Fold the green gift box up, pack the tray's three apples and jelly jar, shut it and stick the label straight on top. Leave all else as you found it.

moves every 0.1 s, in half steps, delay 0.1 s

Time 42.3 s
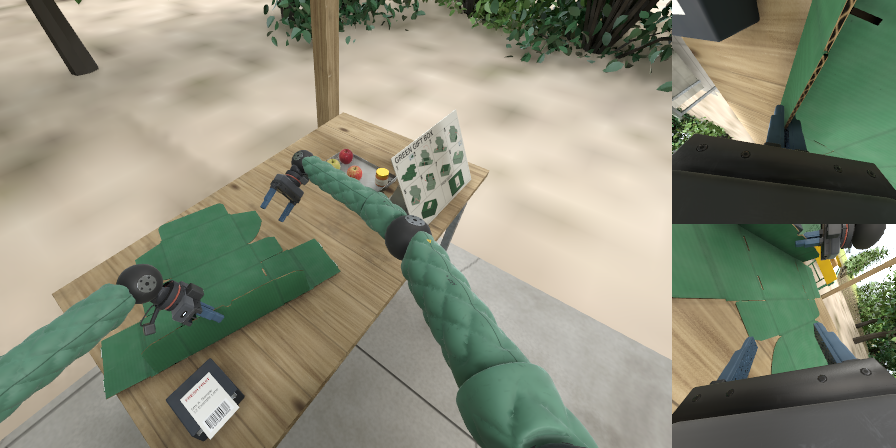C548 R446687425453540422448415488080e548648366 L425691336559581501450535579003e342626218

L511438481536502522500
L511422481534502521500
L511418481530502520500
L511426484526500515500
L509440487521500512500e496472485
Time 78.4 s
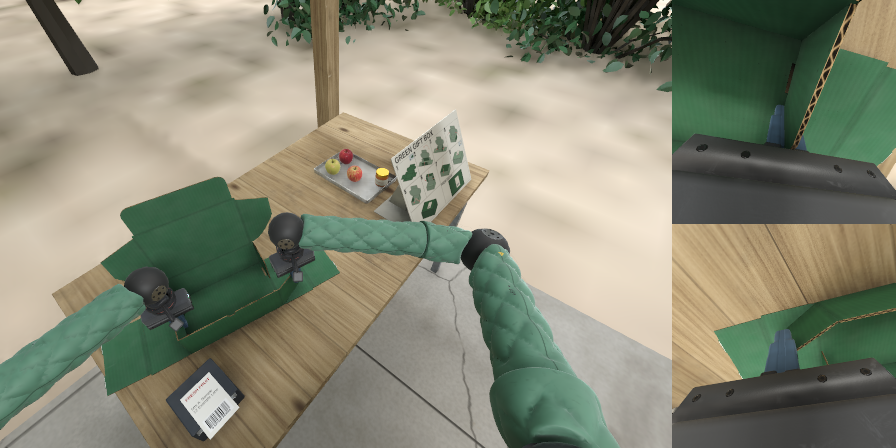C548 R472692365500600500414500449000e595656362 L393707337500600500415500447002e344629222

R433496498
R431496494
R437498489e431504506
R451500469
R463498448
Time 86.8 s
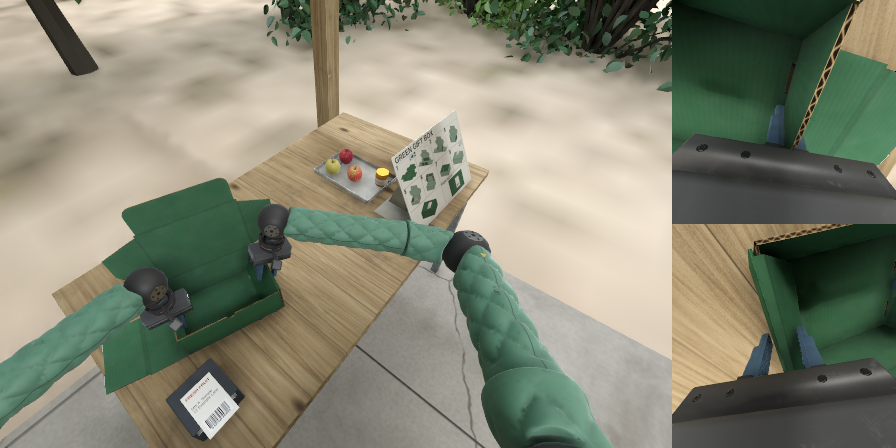C548 R448696370475596485417471452035e586659363 L393708337500600500415500448002e344629222

R498508496510500485500e464490510
R493512495513500477500e448484513
R492514494516500472509
R491520492516500472500
R493524493513500477500
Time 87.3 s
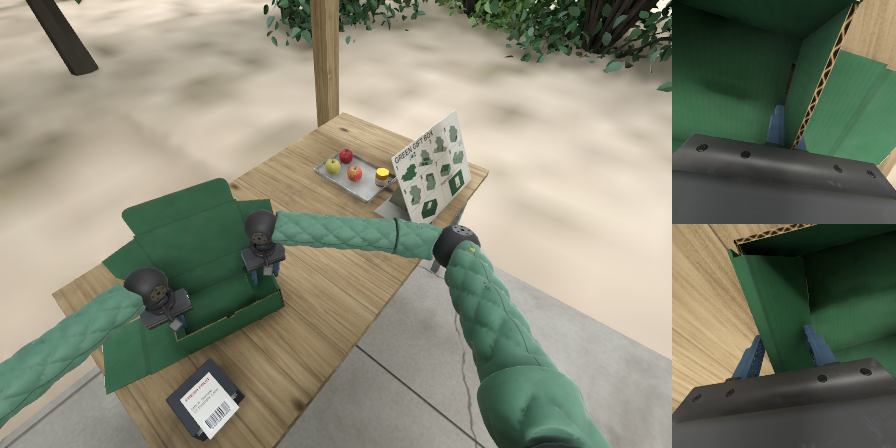C548 R447699370490599494414489450054e578655365 L393708337500600500415500448002e344629222

R495524497506500487500
R497520498502500497488
R506512499
R511502502500500500490
R509500504500500500483
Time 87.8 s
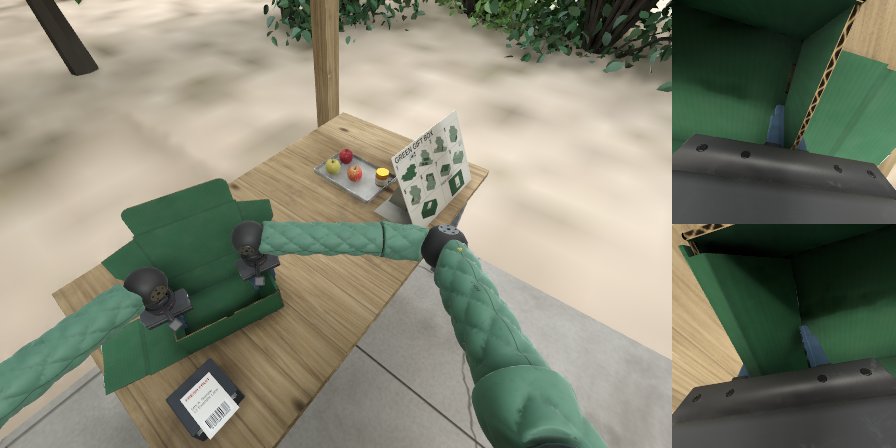C548 R446704369500600500414500450043e572656365 L393708337500600500415500448002e344629222

R511498505500500500461
R512498503500500500500
R512500503500500500500
R509502501499500502500
R504502501498500503500
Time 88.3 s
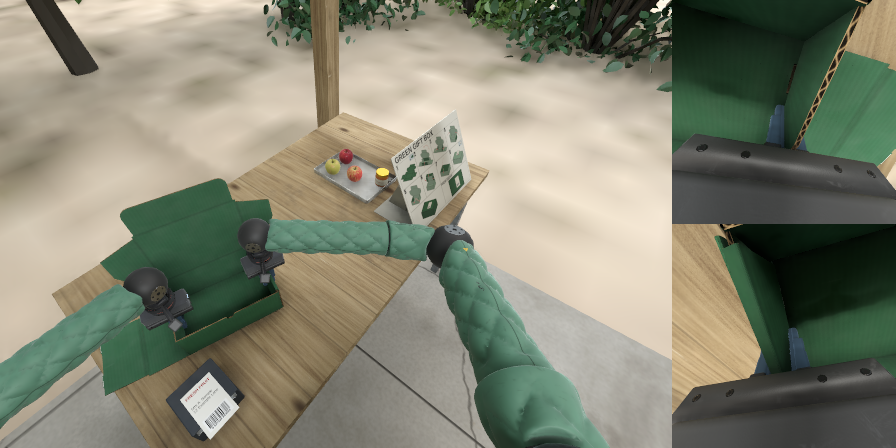C548 R449704371498600499414498449009e576656365 L392708337500600500415500448003e343629222

R506502502494500508500 L501506498
R506502502
R504502501498500503500
R503502499501500498500
R503502499501500498500
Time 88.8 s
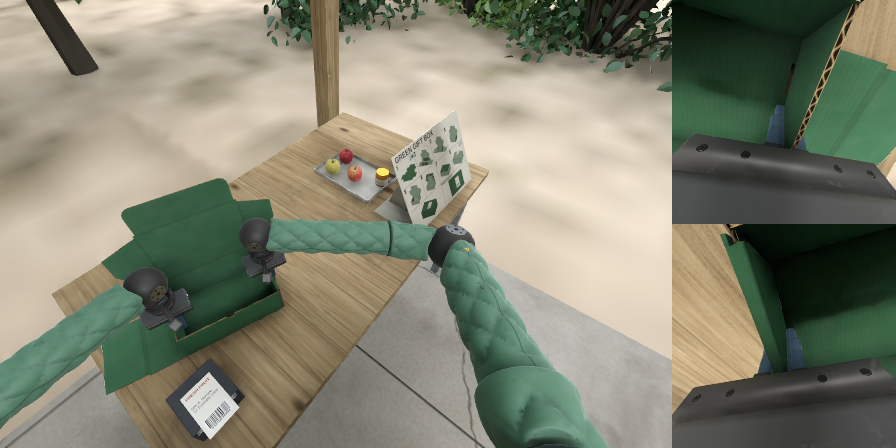C548 R450704371499600500414499449009e576656365 L392708337500600500415500448002e344629222

hold
hold
R503508499501500498508
R503516499
R503522499
R503524499500500500525
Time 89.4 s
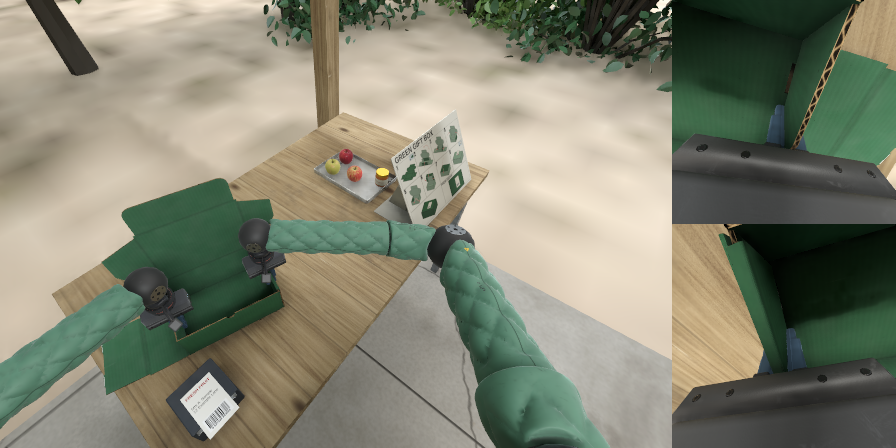C548 R450704372500600500414500449009e576656365 L393708337500600500415500448002e344629222

R503520499
hold
hold
R504514501501500498500
R508518503505500493500
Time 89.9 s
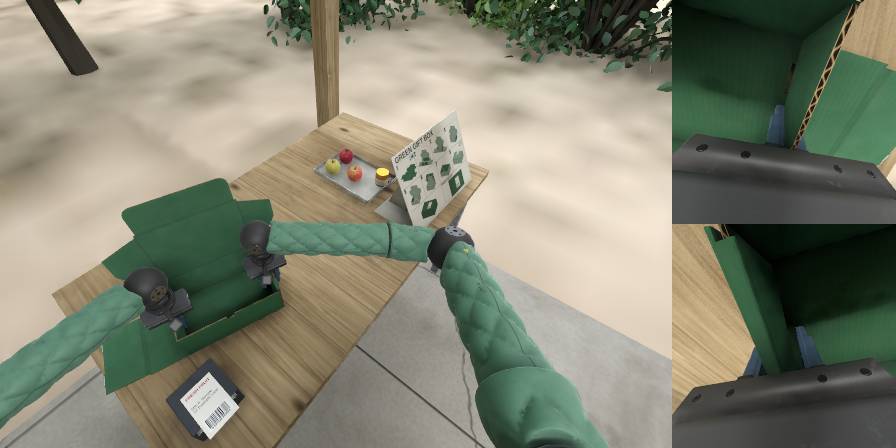C548 R450706371500600500414500449034e576657365 L393708337500600500415500448002e344629222

R511522505508500488500
R513528506509500484500
R513532506509500484500e474498502
R511534505507500490500
hold
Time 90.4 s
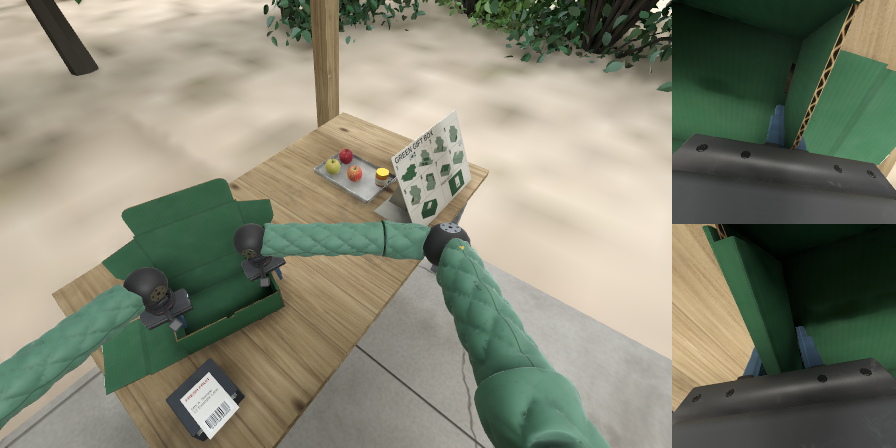C548 R452706373511599507414513450034e573654366 L392708337500600500415500448002e344629223

hold
hold
L501506498502500501528
hold
hold
hold
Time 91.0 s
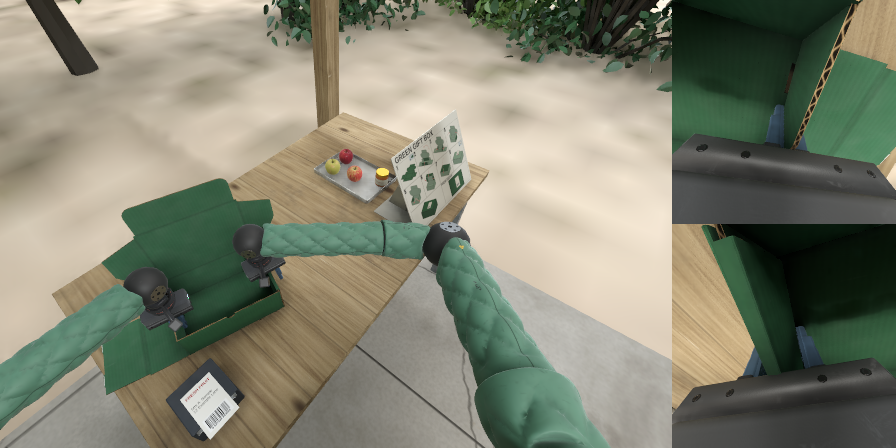C548 R452706373511599508415513450034e572654366 L392708337500600500415500448015e344629223

hold
hold
R506532499498500499500 L502494497
R499522497494500505500 L502466497
R496514495490500510465 L501430498500500500500e498468503
R495506494491500513500 L501398498e496450502
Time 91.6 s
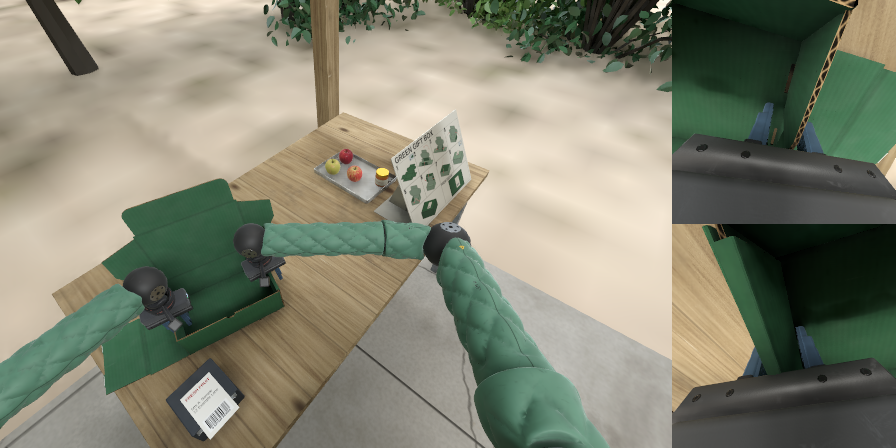C548 R452706373509599506414511450034e573654366 L393707337500600500415500448030e343628222

R495502494492500512500 L497384493502500497470
L478390483507500490500
L453416470511500481500
R501504496 L426460456519502469500
L406490445523502460500e468542376
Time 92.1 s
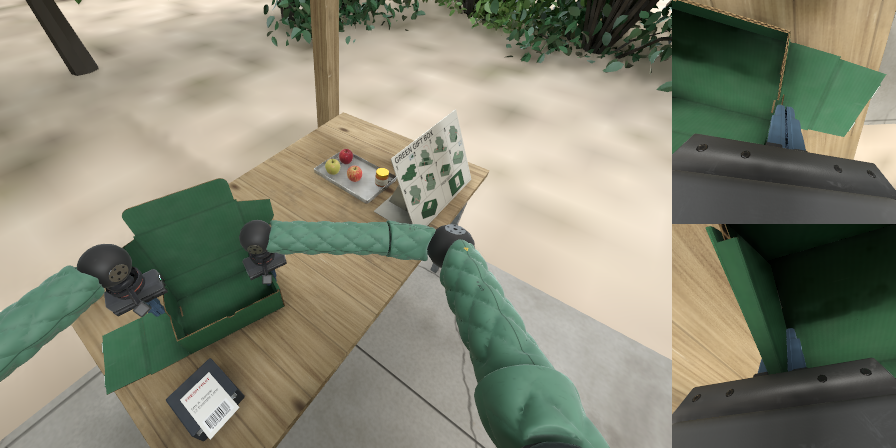C548 R450706372500600501414500449009e576656365 L387679334507600505415509448000e339618212

L402504442524500458500e476546376
R501504498497500501500 L402502445526500459500e485546388
R503502499497500505500 L405502444525502459500e493552401
R504502501495500507500 L405502447525502459500e499546417
R504502501493500510500 L408518447523502460500e504548435
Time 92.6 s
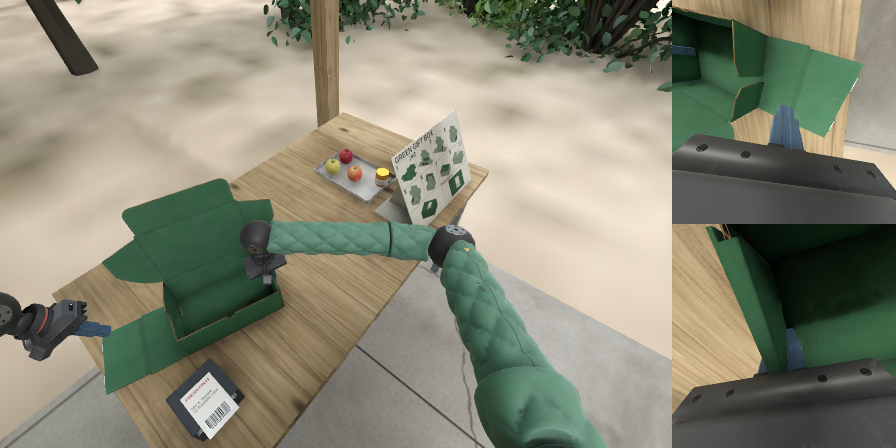C548 R450706372500600500414500449009e577656365 L364678321540589524424546455000e333628178

R504502501492500512500 L422540454518500466500e507552461
R504502501492500512500 L445574470513500477500e510556485
R504502501494502508500 L471594482508500488500e510552507
L488588492e509542516
L498562496
